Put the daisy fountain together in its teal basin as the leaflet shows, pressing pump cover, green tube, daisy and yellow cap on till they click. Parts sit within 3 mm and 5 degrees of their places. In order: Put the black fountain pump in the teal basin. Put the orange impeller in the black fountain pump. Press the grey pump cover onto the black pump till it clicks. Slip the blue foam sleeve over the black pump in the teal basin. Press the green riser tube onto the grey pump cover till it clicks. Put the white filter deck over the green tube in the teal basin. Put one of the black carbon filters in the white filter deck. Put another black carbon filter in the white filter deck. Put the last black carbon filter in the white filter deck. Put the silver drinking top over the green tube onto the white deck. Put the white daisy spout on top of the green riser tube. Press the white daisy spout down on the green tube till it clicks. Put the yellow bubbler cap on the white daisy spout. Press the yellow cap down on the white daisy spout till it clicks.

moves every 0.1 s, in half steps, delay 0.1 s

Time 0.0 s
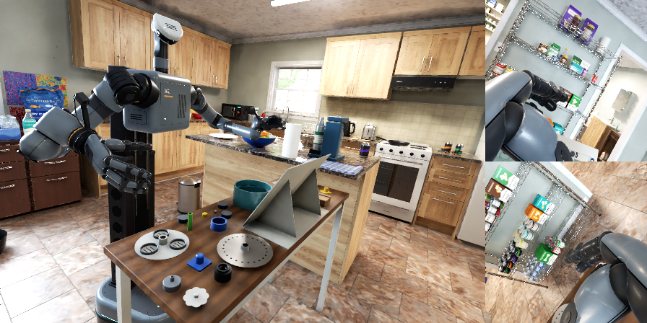C515 R447545386590518539528544415096t517487622i529606624m506607625r482607621e344553455 L532528522472520406414537534096t517513622i529394624m506393625r482393621e459537633

hold
R500496500 L500496500
R500484500e500484500 L500484500e500484500
R500468500e500466500 L500466500e500466500
R500454500e499456498 L500454500e500456500
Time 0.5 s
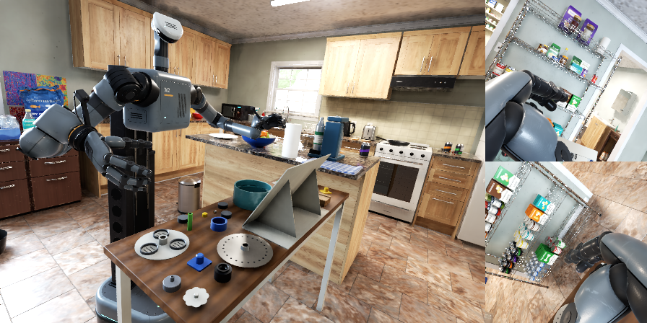C515 R447541386590518539528544415096t517487622i529606624m506607625r482607621e344549455 L532524522472520406414537534096t517513622i529394624m506393625r482393621e460533633

R498450501e498456497 L500450500e501454502
R498452501e499458498 L500452500e501456502
R500456500e499458498 L500456500e501456502
R502462499e500462500 L500462500e500462500
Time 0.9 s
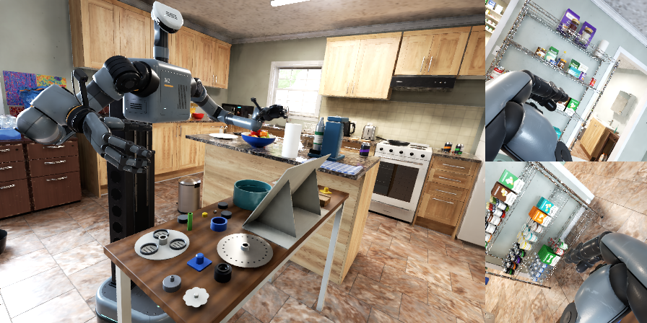C515 R447530386590518539528544415096t517487622i529606624m506607625r482607621e344539454 L532513522472520406414537534096t517513622i529394624m506393625r482393621e460523633

R500464500e501462502 L500464500e499464498
R500460500e501460502 L500460500e500460500
R500464500e501460502 L498464501e497460500
R500474500e502466506 L498474501e496468498
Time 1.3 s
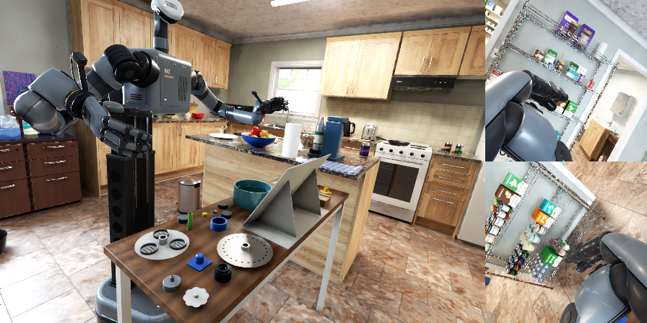C515 R447522386590518539528545415096t517487622i529606624m506607625r482607621e344531454 L532504522472520406414537534096t517513622i529394624m506393625r482393621e460514633

L500490500
hold
hold
hold
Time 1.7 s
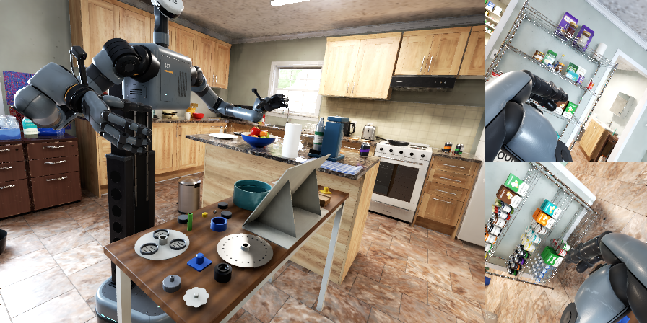C515 R447521386590518539528545415096t517487622i529606624m506607625r482607621e344529455 L532503522472520406414537534096t517513622i529394623m506393625r482393621e459513633

hold
B500500498
B500500488
B500500470
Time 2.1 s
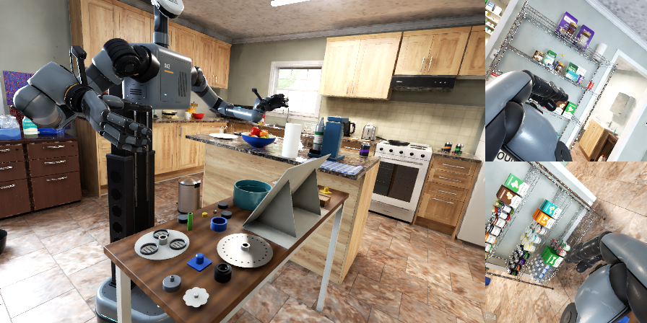C515 R445521385591518538527544415096t517487622i529606624m506607625r482607621e343529455 L532503521471520406414537535096t517513622i529394623m506393625r482393621e460513632

R497500500 L500500497 B500500452
R495500497 L498500494 B500500442
B500500441
L499498499 B500500449
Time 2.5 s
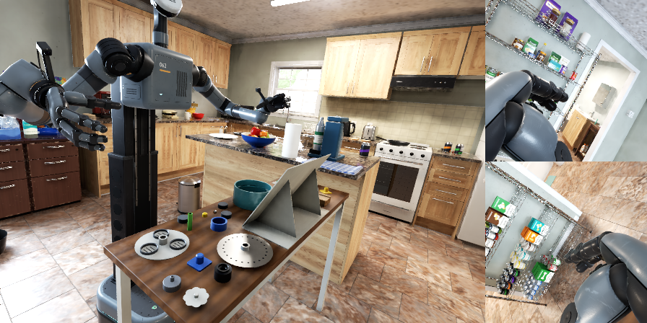C515 R421521379596518523513545411096t517487622i529606624m506607625r482607621e332529465 L529503498456520412421537548096t517513622i529394623m506393625r482393621e477513621

B500500463
R503498503 B500500482
R505498504
R506500502 L502500504
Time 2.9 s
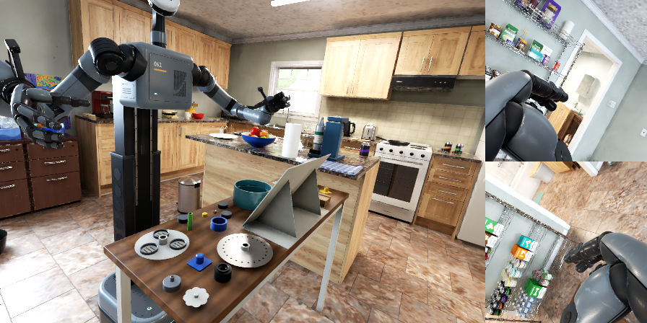C515 R410521378597518516507545411096t517487622i529606623m506607625r482607621e328529470 L526503489450520416425537554096t517513622i529394623m506393625r482393621e483513614

hold
hold
hold
hold
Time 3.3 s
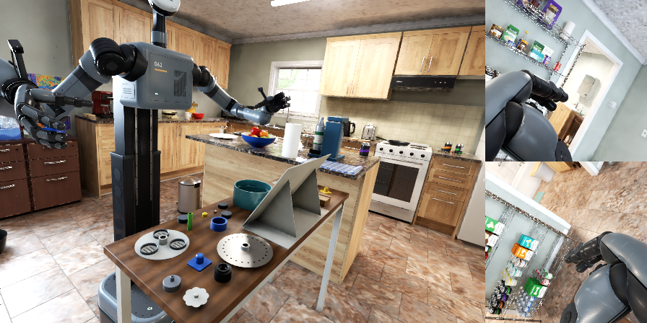C515 R411521378597518516507545411096t517487622i529606623m506607625r482607621e328529470 L527503490450520416424537554096t517513622i529394624m506393625r482393621e483513615

E512498
E538493
E571486
E597481
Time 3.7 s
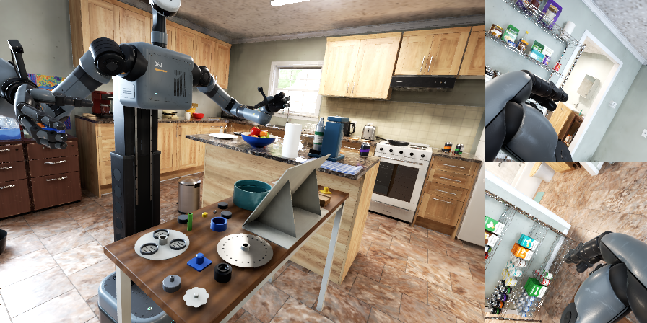C515 R411521378597518516507545411096t517487622i529606623m506607625r482607621e328529470 L527503490450520416424537554096t517513622i529394623m506393625r482393621e483513615

E608480
E597482
E568487
hold
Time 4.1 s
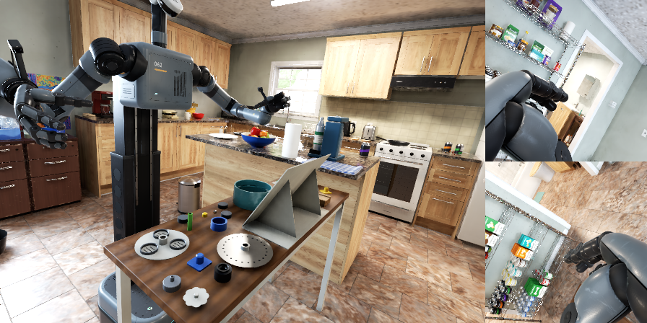C515 R411521378597518516507545411096t517487622i529606623m506607625r482607621e328529470 L527503490450520416424537554096t517513622i529394623m506393625r482393621e483513615

hold
hold
hold
hold
hold
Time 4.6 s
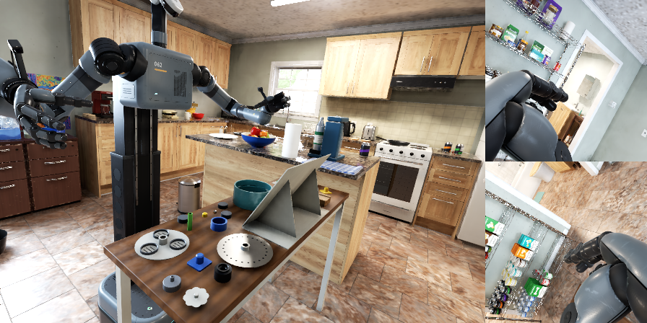C515 R411521378597518516507545411096t517487622i529606623m506607625r482607621e328529470 L527503490450520416424537554096t517513622i529394623m506393625r482393621e483513615

hold
L502502501500498500500
L509506502501494496500
L518516505500484487500
L533528513501472481500e471526502
L547538524506462477500
